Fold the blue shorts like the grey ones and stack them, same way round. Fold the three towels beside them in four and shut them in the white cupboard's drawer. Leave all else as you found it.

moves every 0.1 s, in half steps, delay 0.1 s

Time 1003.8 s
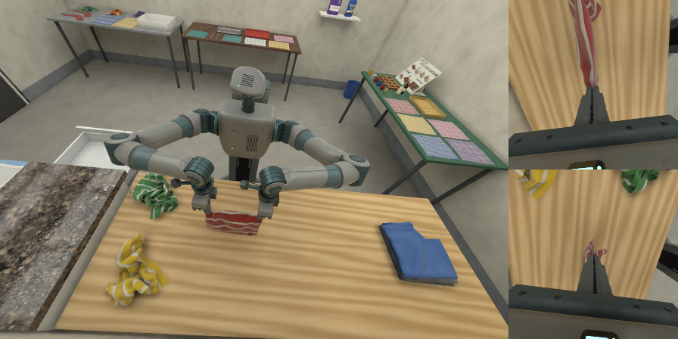C550 R468682340500600501509499600003e393632376 L523681335499600501509500600003e603625361

B483493500
B474490500
B465486500
B458483500
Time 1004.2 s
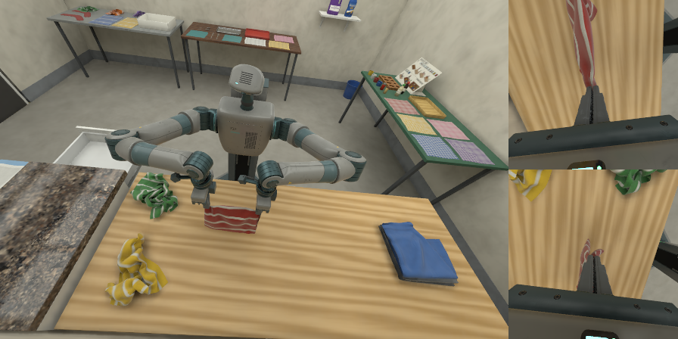C550 R466682348500600501509499600003e391632382 L521681343499600501509499600003e601625368

B451480500
B446478500
B441477500
B438475500
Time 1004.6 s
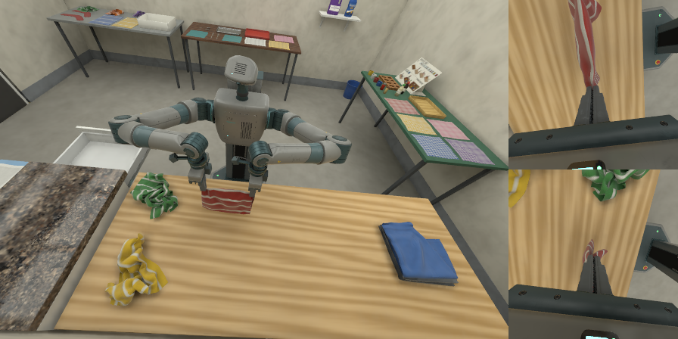C550 R459682370500600501509499600003e385632403 L514681366499600501509499600003e595625388

B435474500
B434474500
B434474500
B436474500
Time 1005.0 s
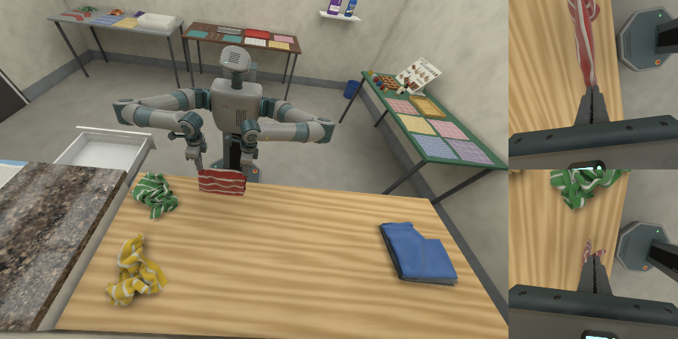C550 R450682399500600501509499600003e376632431 L505681394499600500509500600003e586625416

B439475500
B443477500
B448479500
B455482500
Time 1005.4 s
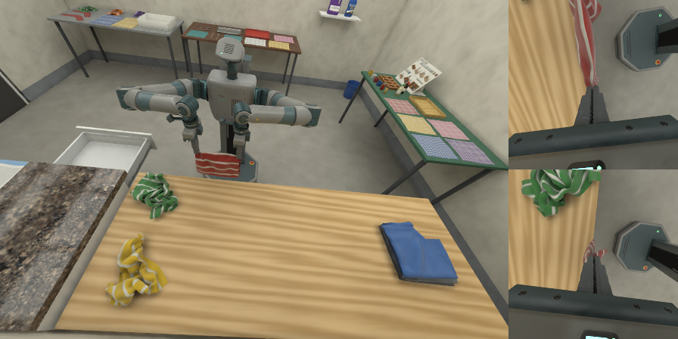C550 R442682425500600501509499600003e368632458 L496681421500600500509500600003e578625443

B462485500
B470488500
B478491500
B487495500
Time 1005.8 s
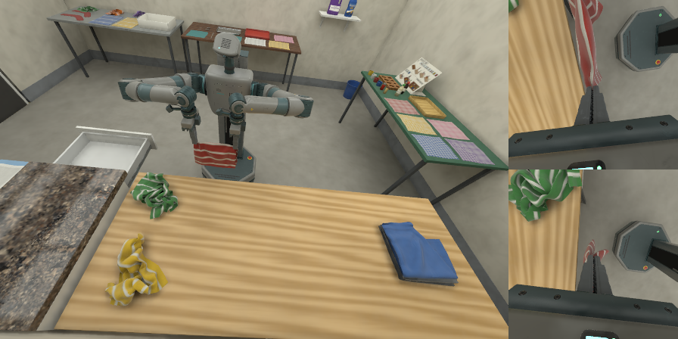C550 R437682441500600500509499600003e362632475 L492681436500600500509500600003e572626461

B495498500
B499496500
B500490500
B499483500
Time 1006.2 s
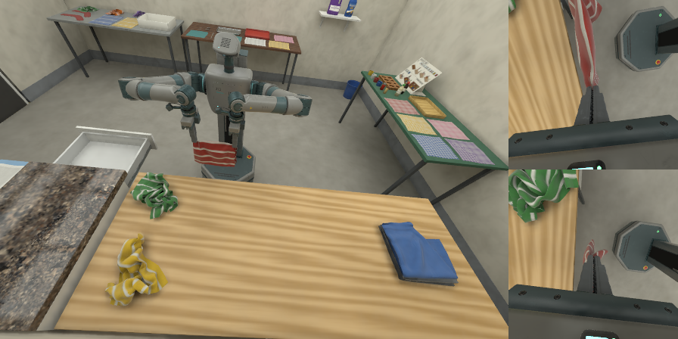C550 R436682443500600501509499600003e361632478 L491682438499600501509499600003e571626464

L493494508499500497500 B497476500
L494496506 B496470500
B496464500
B496459500
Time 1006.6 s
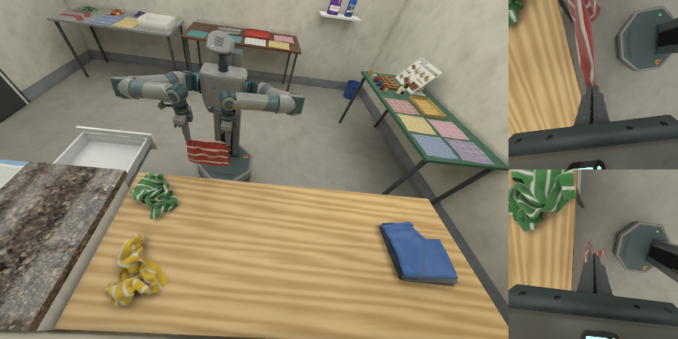C550 R427682445500600501509499600003e352632480 L482681440500600500509500600003e561625466

B496454500
B496449500
B495444499
B494440499
